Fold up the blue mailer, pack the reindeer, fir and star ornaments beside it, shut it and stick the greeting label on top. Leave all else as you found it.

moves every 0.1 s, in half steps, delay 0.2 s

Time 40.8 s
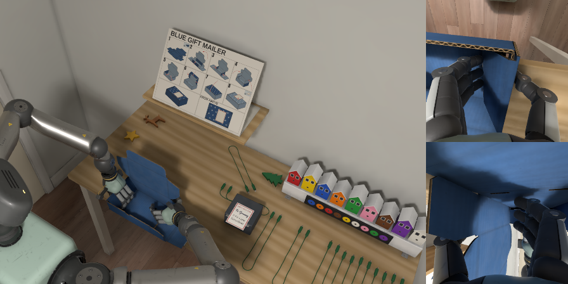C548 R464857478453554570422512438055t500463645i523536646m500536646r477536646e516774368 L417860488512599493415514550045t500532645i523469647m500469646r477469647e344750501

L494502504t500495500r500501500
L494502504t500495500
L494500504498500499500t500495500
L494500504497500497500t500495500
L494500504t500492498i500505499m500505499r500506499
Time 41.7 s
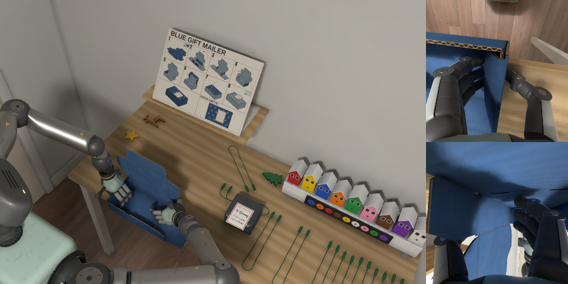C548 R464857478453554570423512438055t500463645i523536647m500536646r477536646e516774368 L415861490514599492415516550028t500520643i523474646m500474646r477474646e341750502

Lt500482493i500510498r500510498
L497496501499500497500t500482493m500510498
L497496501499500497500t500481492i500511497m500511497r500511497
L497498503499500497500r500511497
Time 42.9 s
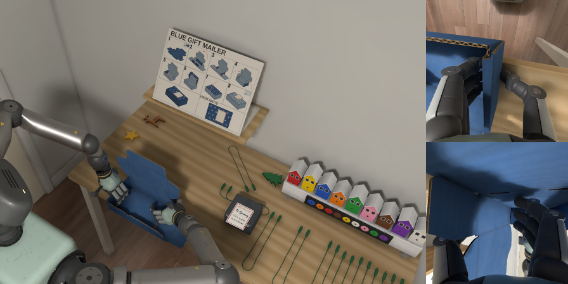C548 R464857478453554569423512438055t500463645i523536646m500536646r477536646e516774368 L413861491519597489416522549010t500512643i523484645m500484645r477484645e335752502

hold
hold
Rt500503500 Lt500481491i500508498m500508498r500508498
L500496500497500497500
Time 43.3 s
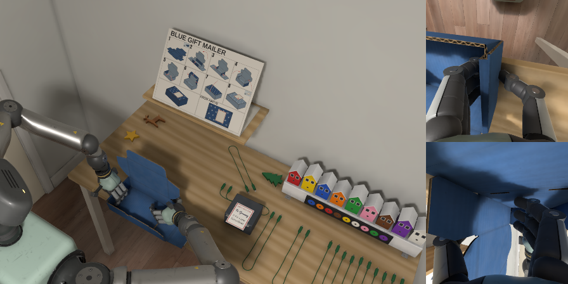C548 R464857478453554569423512438055t500463645i523536646m500536646r477536646e516774368 L413861491519597489416522549006t500510643i523487645m500487645r477487645e334752502

Rt500503500 L500494500492500488500e469502501
Rt500503500i500511502 L500494500490500480500t500481490i500508497m500508497r500508497
Rt500503500 L498492499488500479500i500509497m500509497r500509497
Rt500503500 L500492500487500481500
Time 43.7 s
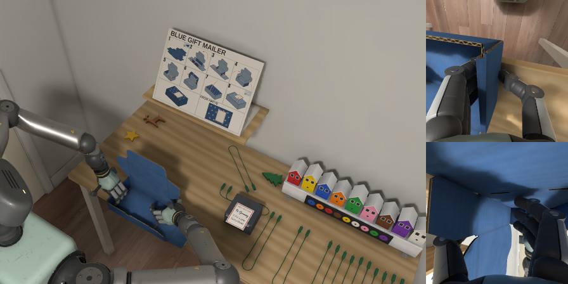C548 R464857478453554569423512438055t500463645i523536646m500536646r477536646e516774368 L413861491525596486417528548005t500509643i523487645m500487645r477487645e331752502

Rt500503500 L500494500492500488500
Rt500502500
Rt500502501
hold
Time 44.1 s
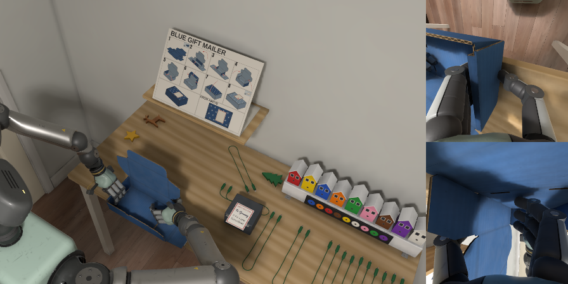C548 R464857478453554569422512438055t500463645i523536646m500536646r477536646e516774368 L412860491535592480421540546005t500509643i523487646m500487646r477487646e322756502

Lt500487494i500507497m500507497r500507497
L503498499t500497499i500502500m500502500r500502500
Lt500501500i500499500m500499500r500499500
hold
Rt500503499 Lt500499499i500499500m500499500r500499500
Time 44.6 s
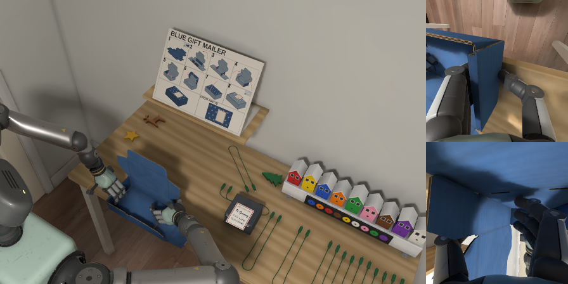C548 R464857478453554570422512438055t500463646i523536646m500536646r477536646e516774368 L412860491535592480421540546005t500509643i523487646m500487646r477487646e322756502

Lt500499499i500498500m500498500r500498500
Lt500501499i500496500m500496500r500496500
Rt500502499i500510502 Lt500508499i500492500m500492500r500492500
Lt500513499i500491500m500490500r500491500
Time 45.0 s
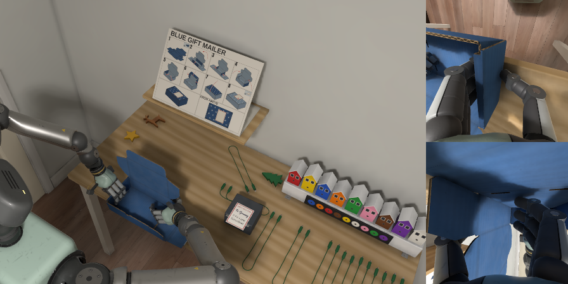C548 R464857478453554570423512438055t500463645i523536646m500536646r477536646e516774368 L413860491535592480421540546011t500514644i523485646m500485646r477485646e322756502

Lt500513500m500493500
Ri500510503 Lt500508501m500497500
Lt500503501
hold
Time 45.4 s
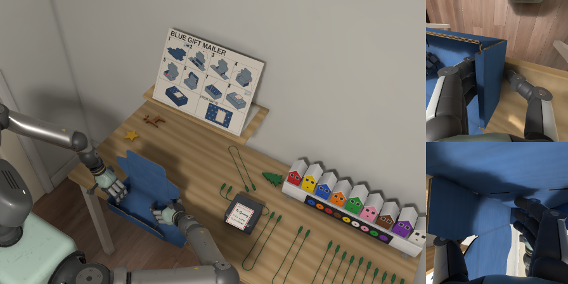C548 R464857478453554569423512438055t500463645i523536646m500536646r477536646e516774368 L413860491535591480421540546029t500523644i523477646m500476646r477477646e322756502

L497502501t500503501
Ri500510502 L500500504505500509500t500503502
L509486513521500536500t500504502
L520466518528500548500e632454495
L519442511510500516500t500501500e537472497
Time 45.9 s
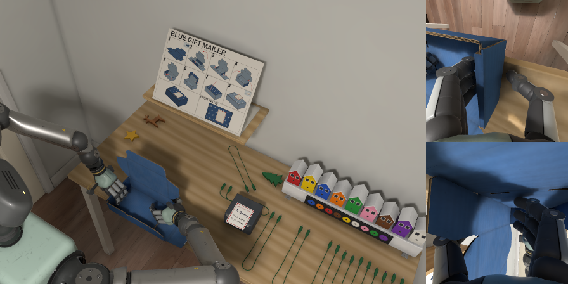C548 R464857478453555569423512438055t500463645i523536647m500536646r477536646e516774368 L413860491533593481420538546031t500525644i523475646m500476646r477475646e323755502

L500438504488500479500t500499499
L478446510477500463500
Rt500502500 L472466513477500463500
L475496515483500470500
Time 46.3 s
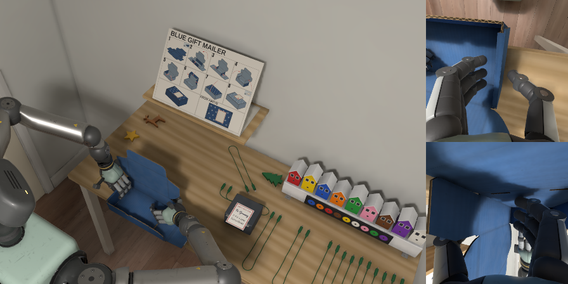C548 R464857478452554569423512438055t500463645i523536647m500536646r477536646e516774368 L416850494522597488416525549034t500527645i523475646m500476646r477475646e330749502

L483514514490500480500
L490524508
L495526502497500497500
L500526500
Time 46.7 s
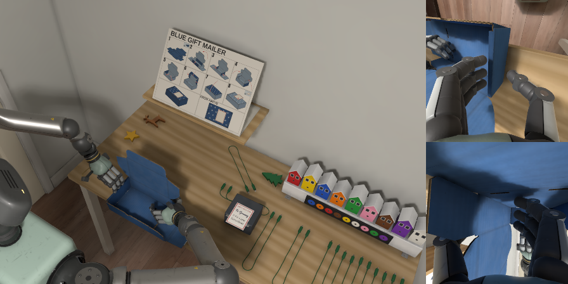C548 R464857478453554569423512438055t500462645i523536647m500536646r477536646e516774368 L411847496541588477424547544033t500526645i523475646m500476646r477475646e311754500

Rt500503500 L498532499
L498530499i500502501m500501501
Ri500511502 Li500503501m500502501r500502500
Rt500504500 Li500504501m500503501r500503501
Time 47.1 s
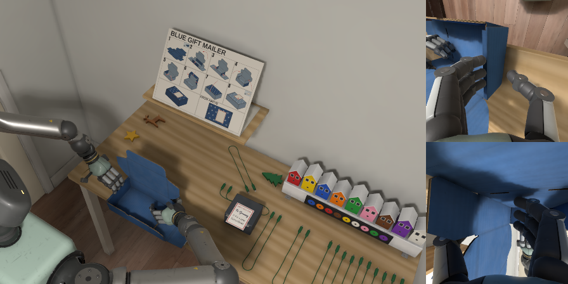C548 R464857478453554570422512438056t500462645i523535647m500536646r477536646e516774368 L410850497545586475426552543035t500526645i523473646m500474646r477474646e310757500

Li500505501m500504501r500504501
hold
L499520497503500508500t500504501i500501501m500500501r500500501
L499506497t500508501i500497501m500495501r500496501
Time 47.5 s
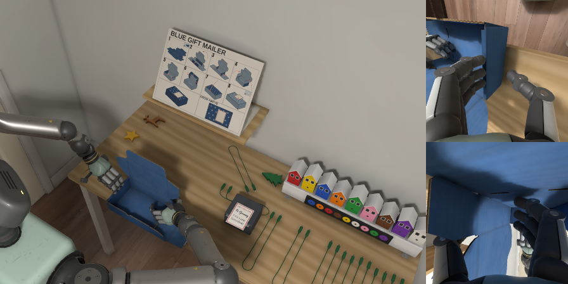C548 R464857478453554570422512438055t500462645i523535647m500536646r477536646e516774368 L410850497546585474427553543035t500526645i523473646m500473646r477473647e309758500

Ri500511502 L502492496503500508500t500511500i500492500m500490500r500491500e514482502
L508476493507500514500t500512500i500487500m500485500r500486500
L512466488512498521500t500513499i500484499m500485499r500484499
L518474484516498527500t500513499i500487499m500488499r500487499
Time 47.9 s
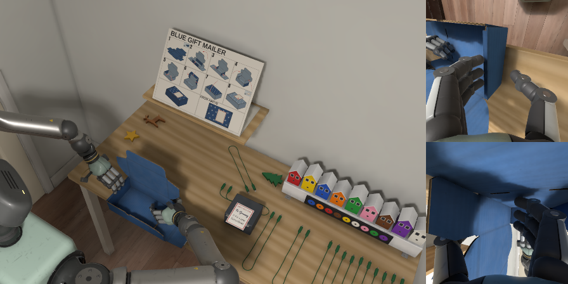C548 R464857478453554570422512438054t500463645i523536646m500536646r477536646e516774368 L410849497544586475426551544045t500532645i523470647m500470647r477470647e310756500

L521484483519500531500t500513500i500489500m500490500r500489500
Rt500502500 L524488482520500533500t500513500i500490500m500490500r500490500
Ri500510502 L524488482520500533500t500513500i500489500m500489500r500489500
L523488484520500533500t500513500i500488500m500489500r500489500
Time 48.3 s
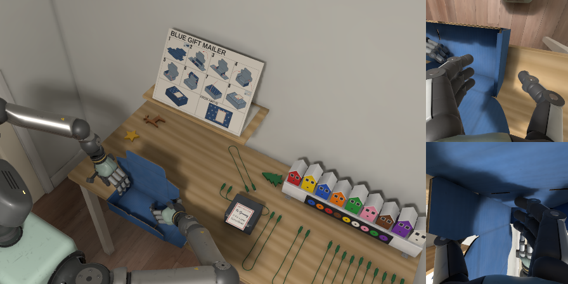C548 R464857478453554570422512438054t500464645i523536647m500536646r477536646e516774368 L413844494527595484418531548074t500546645i523454647m500454646r477454647e324748501

L523488484520498533500t500512500i500488500m500488500r500489500e622462475
L523490484518498533500t500512500i500488500m500488500r500489500e622466464
Rt500501500 L524494482518500533500t500510500i500491500m500491500r500491500e624466452
Ri500509502 L520504485517500530500t500505500e620472441
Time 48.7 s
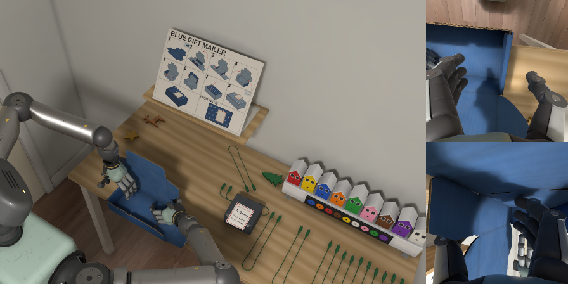C548 R464857478453554570422512438054t500463645i523536647m500536646r477536646e516774368 L419841490500600501413500550105t500561645i523439647m500439647r477439647e348739498

L516512490515500525500t500504500m500498500e601482443
L509526495508500515500
L503538499
L497544501500500500500
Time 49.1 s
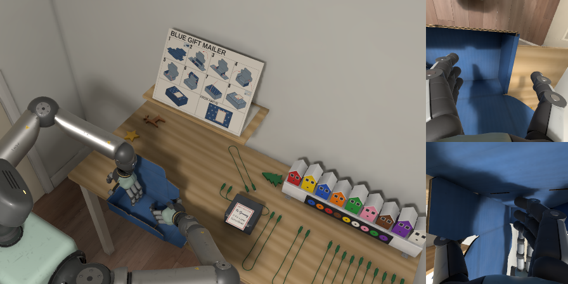C548 R464857478453554570422512438055t500463645i523536647m500536646r477536646e516774368 L423842487479597512416476549120t500569645i523431647m500431647r477432647e373733487

L497540503
L497532501
L500524500
L500518500
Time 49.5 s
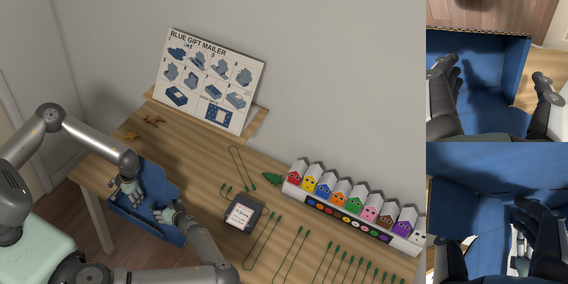C548 R464857478453554570422512438055t500463645i523536646m500536646r477536646e516774368 L423851487478597512416475548121t500570645i523431647m500431647r477432647e377739486

R502528492498500495500 L500516500
R518514491494498493500 L500516500
R535504487486494491500 L500514500
R544502485477488492500t500500499 L501512498
